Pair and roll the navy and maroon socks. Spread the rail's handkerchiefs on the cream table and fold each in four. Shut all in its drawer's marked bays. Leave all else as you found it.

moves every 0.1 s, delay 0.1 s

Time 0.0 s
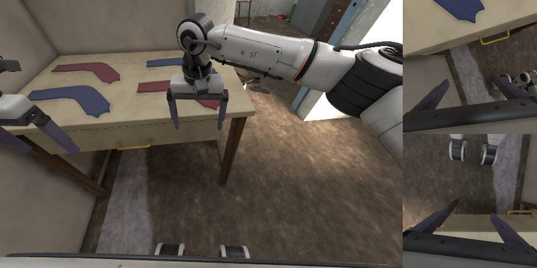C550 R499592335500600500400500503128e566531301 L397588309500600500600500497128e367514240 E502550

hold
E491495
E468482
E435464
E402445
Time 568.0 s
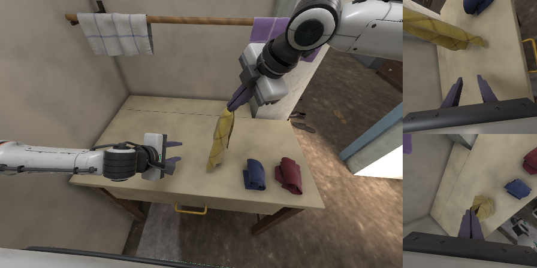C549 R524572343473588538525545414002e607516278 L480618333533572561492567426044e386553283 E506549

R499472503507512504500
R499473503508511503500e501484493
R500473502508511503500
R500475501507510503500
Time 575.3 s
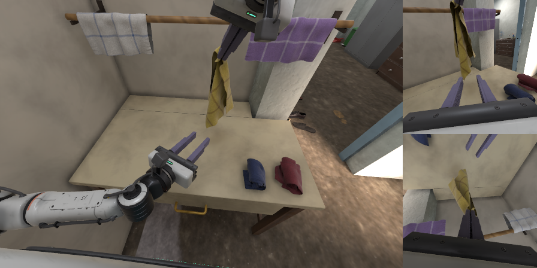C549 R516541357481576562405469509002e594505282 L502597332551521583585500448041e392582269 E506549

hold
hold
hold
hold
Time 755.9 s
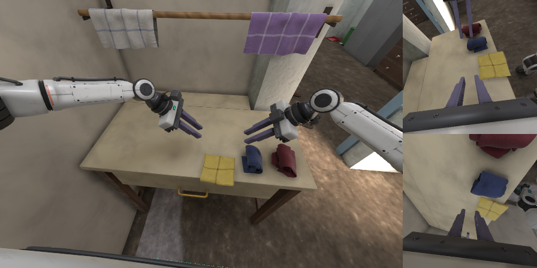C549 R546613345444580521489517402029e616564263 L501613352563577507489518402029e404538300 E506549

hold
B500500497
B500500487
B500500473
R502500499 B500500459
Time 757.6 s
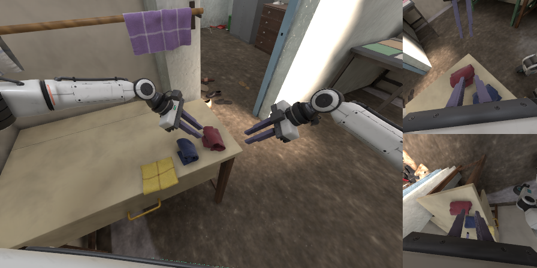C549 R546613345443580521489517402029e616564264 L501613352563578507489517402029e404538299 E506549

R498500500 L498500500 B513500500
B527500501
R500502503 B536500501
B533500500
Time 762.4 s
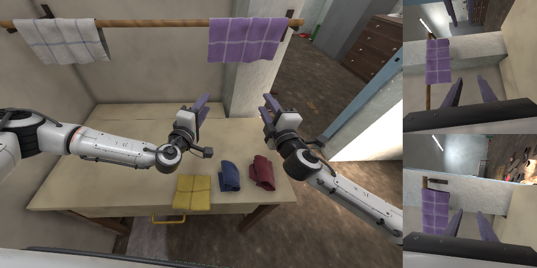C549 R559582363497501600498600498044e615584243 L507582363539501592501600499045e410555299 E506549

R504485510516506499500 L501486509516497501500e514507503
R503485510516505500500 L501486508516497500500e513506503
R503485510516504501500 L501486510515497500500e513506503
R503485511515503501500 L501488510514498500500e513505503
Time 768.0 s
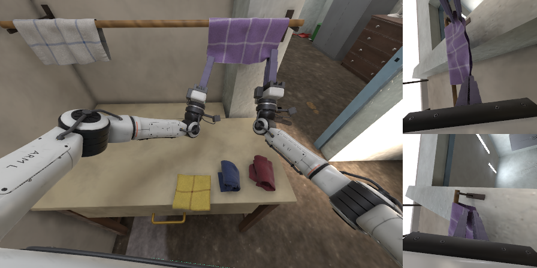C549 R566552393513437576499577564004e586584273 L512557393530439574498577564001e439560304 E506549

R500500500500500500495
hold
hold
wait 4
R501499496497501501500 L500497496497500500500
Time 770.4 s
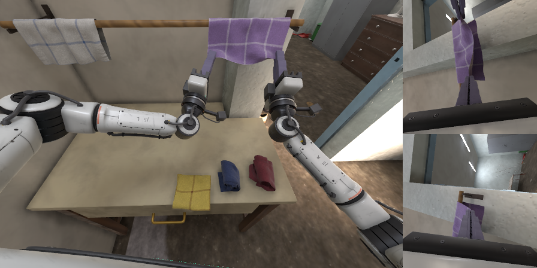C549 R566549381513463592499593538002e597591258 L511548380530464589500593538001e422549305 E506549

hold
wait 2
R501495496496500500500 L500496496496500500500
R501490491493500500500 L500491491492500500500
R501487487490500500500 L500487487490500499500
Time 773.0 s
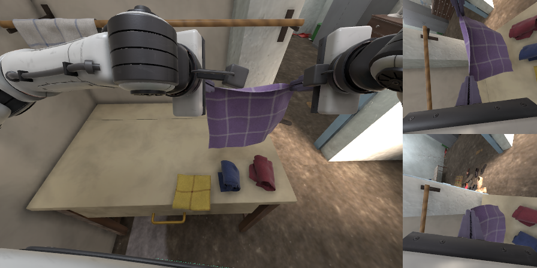C549 R564554340513561578501579438002e612559271 L508554339530558575501579439001e417533305 E506549

hold
hold
hold
hold
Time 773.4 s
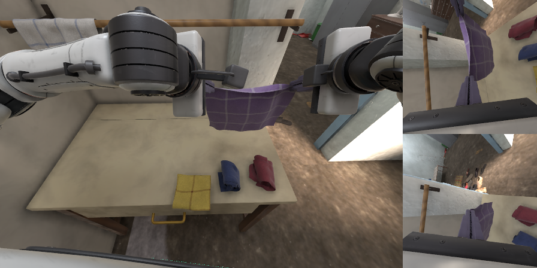C549 R564554340513561578501579438002e612559271 L508555339530559575501579438001e416533305 E506549

hold
R500500500499500500500
hold
R500500500
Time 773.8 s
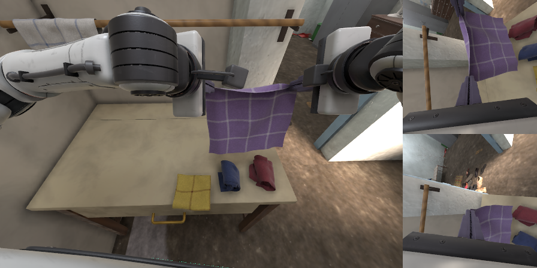C549 R564554340513561578501578438002e612559271 L508555339530559575501579438001e416533305 E506549

hold
hold
hold
hold
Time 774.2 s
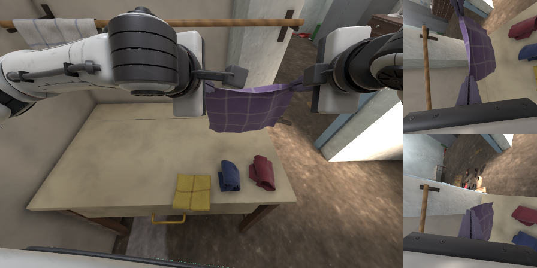C549 R564554340513562578501578438002e612559271 L508555339530559575501579438001e416533305 E506549

hold
hold
hold
hold
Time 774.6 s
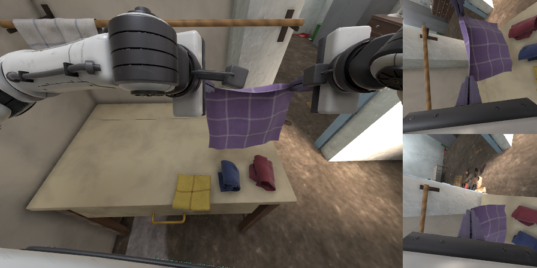C549 R564554340513562578501578438002e612559271 L508555339530559575501579438001e416533305 E506549

hold
hold
hold
hold
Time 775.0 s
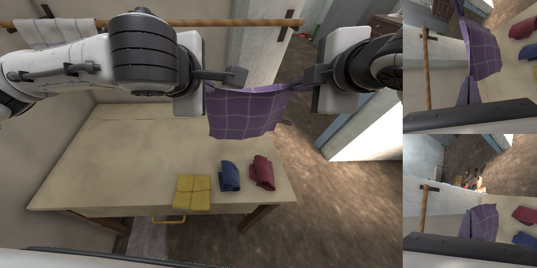C549 R564554340513562578501578438002e612559271 L508555339530559575501579438001e416533305 E506549

hold
hold
hold
hold
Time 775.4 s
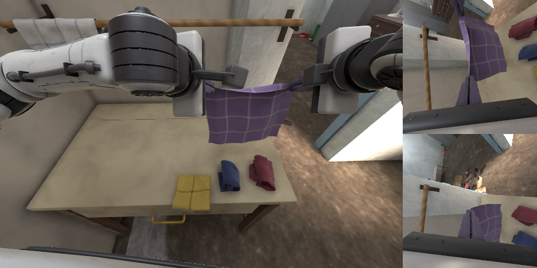C549 R564554340513562578501578438002e612559271 L508555339530559575501579438001e416533305 E506549

hold
hold
hold
hold
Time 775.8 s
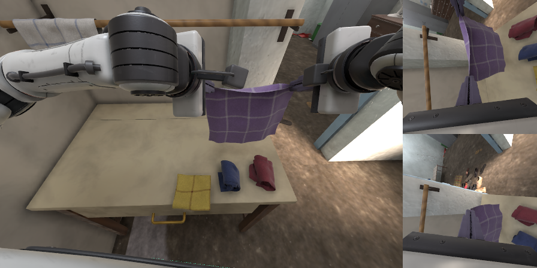C549 R564554340513562578501578438002e612559271 L508555339530559575501579438001e416533305 E506549

hold
hold
hold
hold
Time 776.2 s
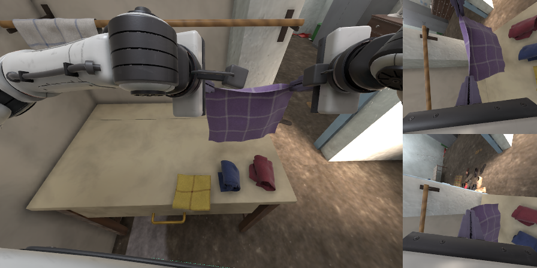C549 R564554340513562578501578438002e612559271 L508555339530559575501579438001e416533305 E506549

hold
hold
hold
hold
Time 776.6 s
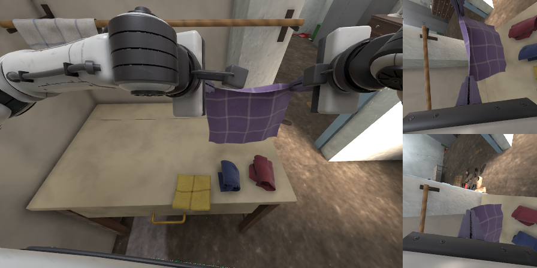C549 R564554340513562578501578438002e612559271 L508555339530559575501579438001e416533305 E506549

hold
hold
hold
B500500501
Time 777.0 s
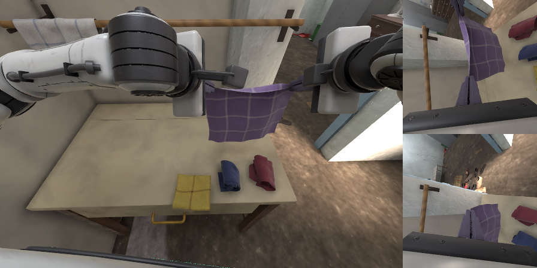C549 R564554340513562578501578438002e612559271 L508555339530559575501579438001e416533305 E506549

B500500509
B500500523
R499500500 B500500539
R498500501 L498500500 B500500553
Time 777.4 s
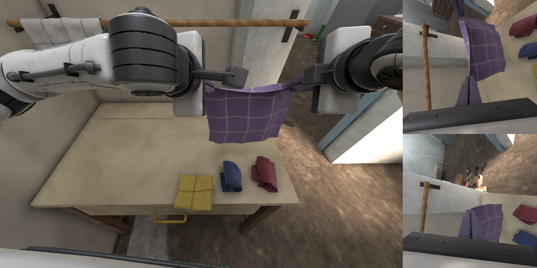C549 R564554340513562578501578438002e612559271 L508555339530559575501579438001e416533305 E506549

B500500562
R499500500 B500500566
B500500566
B500500561
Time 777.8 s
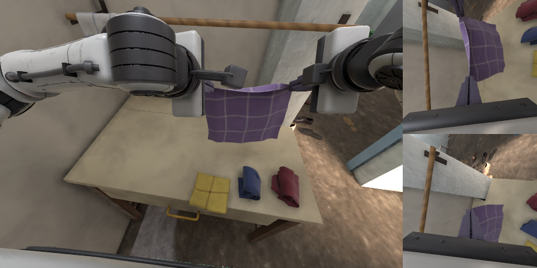C549 R564554340513562578501578438002e612559271 L507555339530559575501579438001e416533305 E506549

B500500551
B500500537
B500500522
L501500500 B497500507
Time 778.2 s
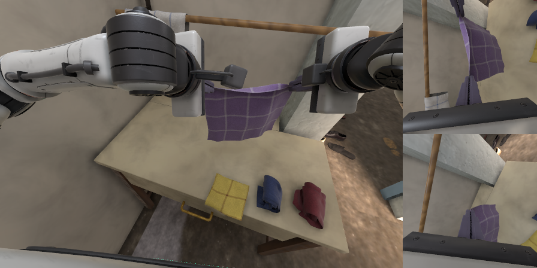C549 R564554340513562578501578438002e612559271 L507555339530559575501579438001e416533305 E506549

R502500499 L502500500 B488500499
B476500498
B472500500
R499498498501500500500 B480500500
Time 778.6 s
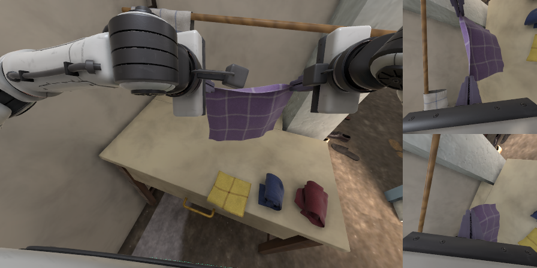C549 R564554340513562577501578437002e612559270 L508555339530559575501578438001e416533304 E506549

hold
hold
hold
hold
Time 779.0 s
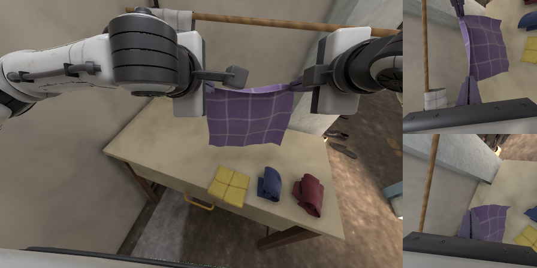C549 R564554340513561578501579438002e612559271 L508555339530559575501579438001e416533305 E506549

hold
hold
hold
hold
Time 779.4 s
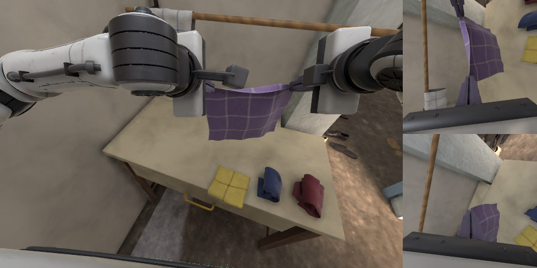C549 R564554340513561578501579438002e612559271 L508555339530559575501579438001e417533305 E506549

hold
hold
hold
hold
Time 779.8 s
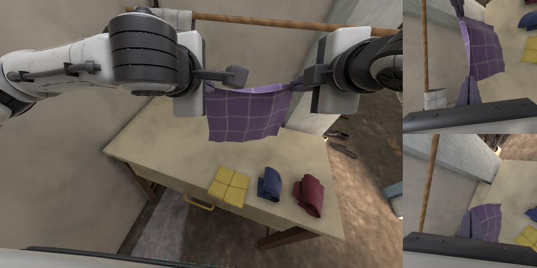C549 R564554340513561578501579438002e612559271 L508555339530559575501579438001e417533305 E506549

hold
hold
hold
hold
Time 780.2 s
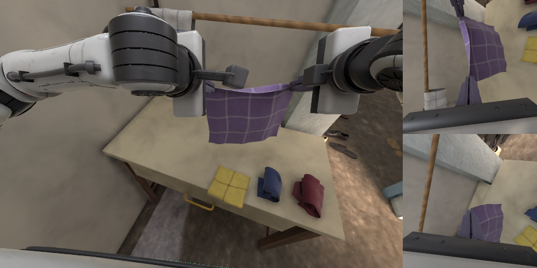C549 R564554340513561578501579438002e612559271 L508555339530559575501579438001e417533305 E506549

hold
hold
hold
hold
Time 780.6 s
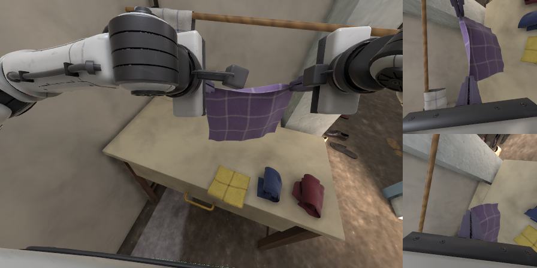C549 R564554340513561578501579438002e612559271 L508555339530559575501579438001e417533305 E506549

hold
R495500503500501500500 L495500504500501500500
R491501505499502500500e494492509 L490500508499502500500
R487501507499502500500e494486511 L486501511499502500500
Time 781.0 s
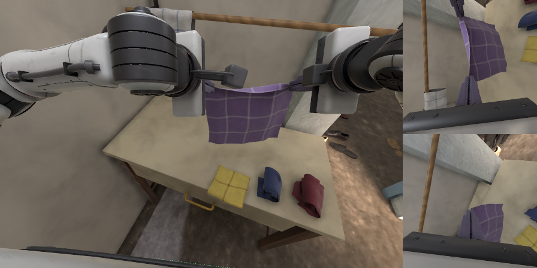C549 R563554341513561578500579438002e611559272 L507555340530559575500579438001e415533305 E506549

R486501508499502500500e493485512 L486501513499502500500
R486502509499502500500e491485512 L486501514499503500500
R485502509499503500500e491485512 L485502515498503500500
R484502510498503500500e489484513 L483503516498503500500
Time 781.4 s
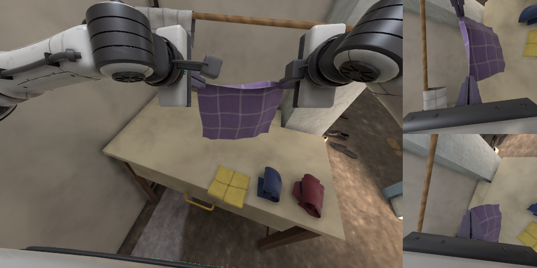C549 R557555344516563576498577437002e608553277 L501555345533560573498578437001e407535301 E506549

R484503511498503500500e487485513 L483503517499504500500
R484504511499503501500e486484512 L484503519499504499500
R484504512499504501500e485483512 L484504520498504500500
R484504513498504500500e484483512 L484504521498504500500
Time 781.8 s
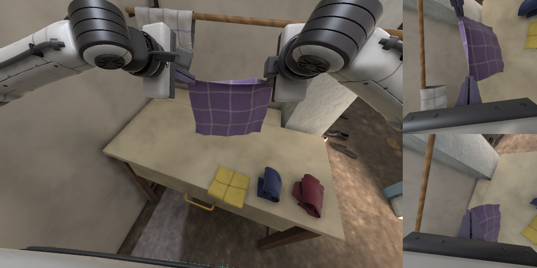C549 R551556349520564574494576435002e602546283 L494556353537562569494576435001e398537296 E506549

R484505513498503500500e483483511 L484504521499504500500
R484506513498503501500e483485510 L485506521499504500500
R485506513498504501500e483485509 L486506522498504500500
R485506513499504500500e482485509 L486506523498504500500
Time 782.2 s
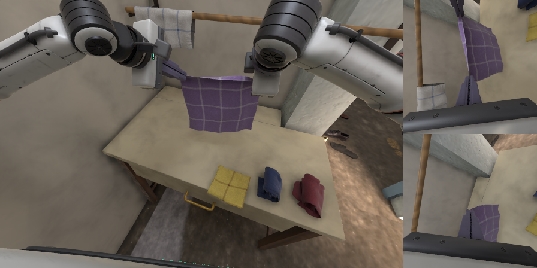C549 R543558355524567570490574434002e595538288 L487558363541564565490574434001e393538292 E506549

R486506513499504500500e482490508 L487506523499504500500
R487507514498504500500 L488507522499504500500
R488506514498504501500 L489506522498504500500
R488507513499503501500 L490508522498503501500
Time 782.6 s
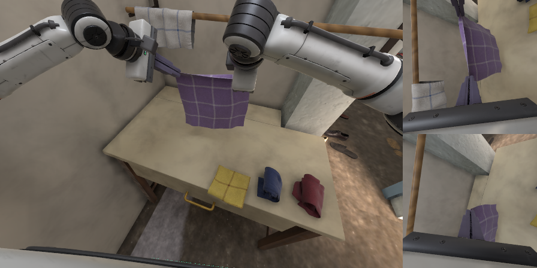C549 R537561361529568567485572432002e586534292 L481561373545565561485573433001e392539291 E506549

R490508514499503500500 L492507522499503501500
R491509515498504500500 L493508522499503501500
R492509515498503501500 L493509523498503500500
R493509515499503501500 L494509523498503500500
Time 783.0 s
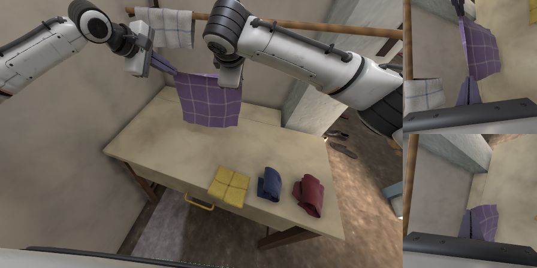C549 R533565367533570563481570431002e577535294 L478565383548567556481571432001e395540293 E506549

R495509516499503501500 L496509522499503501500
R496509515499503500500 L497509520499503501500
R497509514499503500500 L497509519499503501500
R497508513499502501500 L498509518499502501500
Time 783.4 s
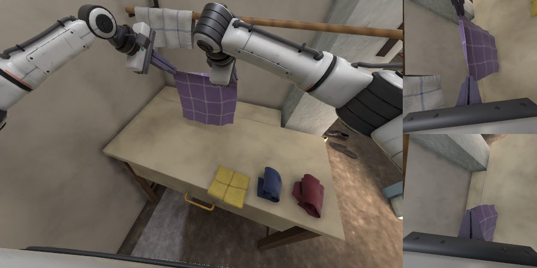C549 R530569374535572560477568431002e570535296 L476569392550569552477569431001e401542297 E506549

R498508512499502501500 L499508517499502500500
R499507511499502500500 L499507516499502500500
R499506509499502500500 L499506513
R499503505 L499503507500500501500
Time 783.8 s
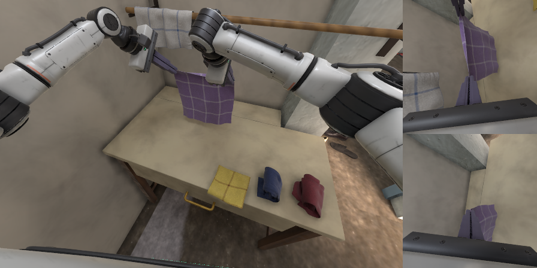C549 R529573380537573557474567430002e563536296 L475572400552570548474567431001e408542301 E506549

hold
hold
L499500500500500500500
hold
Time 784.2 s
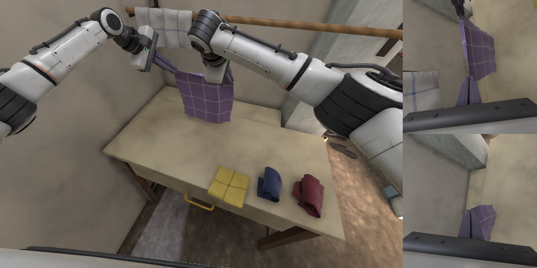C549 R529573381537574557473567431002e562536296 L475573402552571548474567431001e410542302 E506549

hold
L500500500
hold
hold
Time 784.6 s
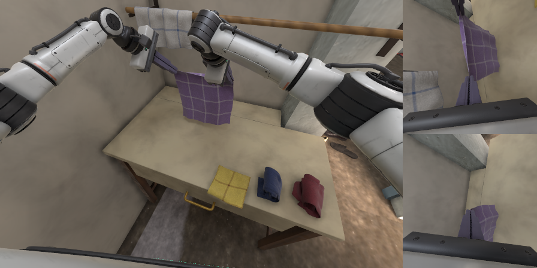C549 R529573381537574557473567431002e562536296 L475573402552570548474567431001e410542302 E506549

hold
hold
hold
hold
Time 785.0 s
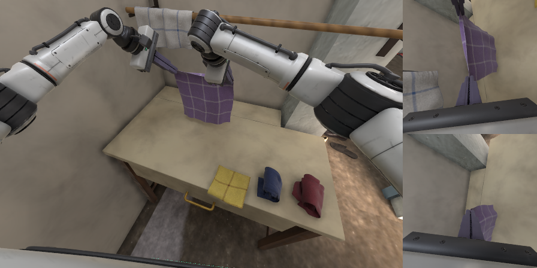C549 R529573381537574557473567431002e562536296 L475573402552570548474567431001e410542302 E506549

hold
hold
hold
hold
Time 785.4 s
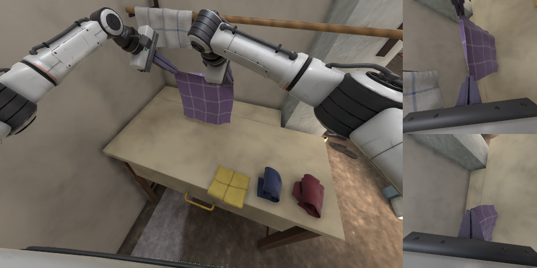C549 R529573381537574557473567431002e562536296 L475573402552570548474567431001e410542302 E506549

hold
hold
R501506503 L500506503
R502512505 L501512505
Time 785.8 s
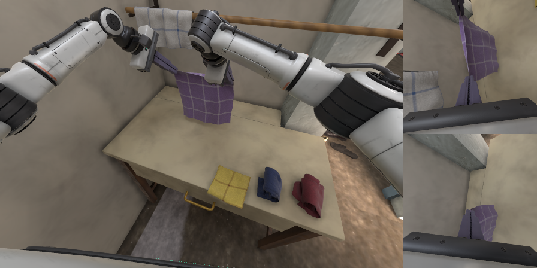C549 R529573381537574557473567431002e562536296 L475573402552570548474567431001e410542302 E506549

R501516505 L501516505
R501516503 L500517503
R500518500 L499518500500500501500
R500520497499500501500 L499520498499500501500
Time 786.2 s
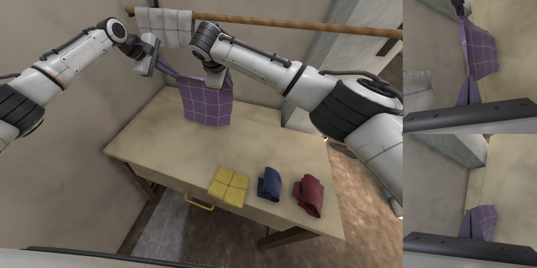C549 R529579383537574557473567430002e561539296 L476580404552571548474567431001e412545303 E506549

R499522495 L498522496498500501500e497504498
R498523494499500501500 L497523494e495506498
R497524493498500501500 L496523492498500501500
R497524491 L496524491
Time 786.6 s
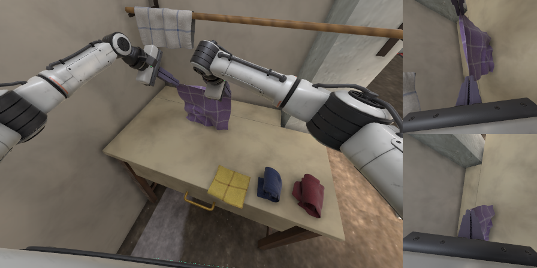C549 R529589381536575556473566430002e562544295 L475589402551572547473565429001e411548302 E506549

R496525489498500500500 L496524490498500501500
R496524488498500501500 L495524488
R495524486497500501500e502510498 L493524485498500501500
R494524484497501501500e501509498 L493524483497500501500
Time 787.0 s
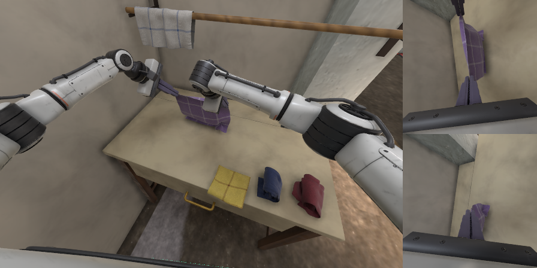C549 R527600376535577554472564428002e563550294 L473600397550574545472563428001e407553299 E506549

R493524481 L492523482497500501500
R493523480498500501500 L492523481
R493523480497500501500 L492522480498500501500
R493522480497500501500 L492522479497500501500
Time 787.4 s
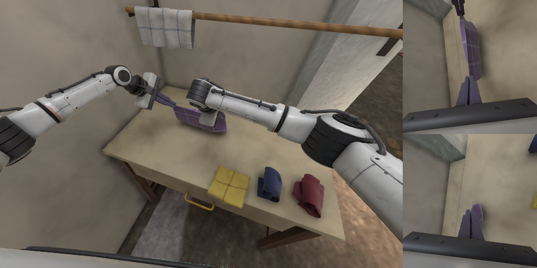C549 R524610369534579551471561426002e564555293 L470610389549576543471561426001e401557294 E506549

R492521479 L492522479e486503489
R492521479498500500500 L492521479498501501500
R492520478498500501500 L491519479498500501500
R492520478498500501500 L491520478498500501500
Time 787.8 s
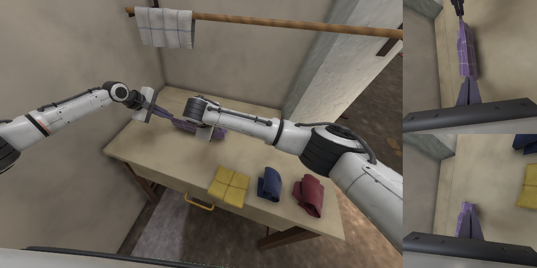C549 R520620360534580549471558424002e564561291 L467620380549578540470558424001e395559289 E506549

R492519478498501500500 L491519477498500500500
R491517478498500500500 L491518477
R491516477498500501500 L491516478498500501500
R492515478498500501500 L491514478
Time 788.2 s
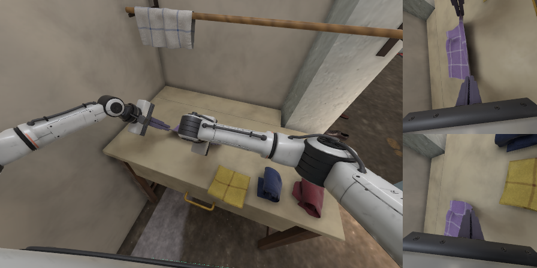C549 R516628350533582547470556423002e563567289 L463628370548579539470556423001e389561283 E506549

R492514478498500501500 L491514478498500501500
R492514478498500501500e497507497 L491514479
R492513479498500500500 L492513480498500501500
R493512480498500500500 L492512480498500501500
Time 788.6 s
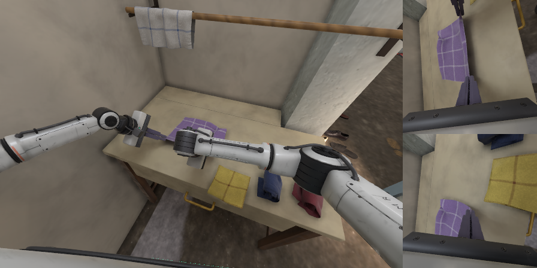C549 R513635340532583545469554422002e563571287 L459634361547580537470554421001e384562277 E506549

R493510480498500501500 L492509480498501501500
R493508481498500501500 L492508481498500501500
R493506482498500500500 L493506483498500500500
R494504484498501500500 L494504484498500500500
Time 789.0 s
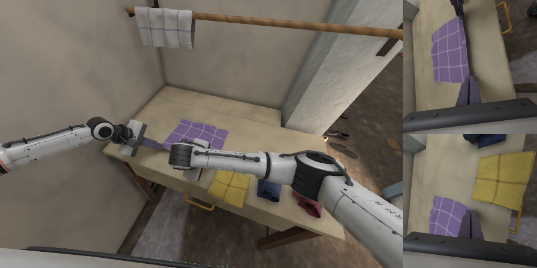C549 R509639331531585543469552420002e561574285 L455639352546582535469551420001e380561272 E506549

R495502485 L494502485
R495502487 L495502487
R497501492 L496501492
hold
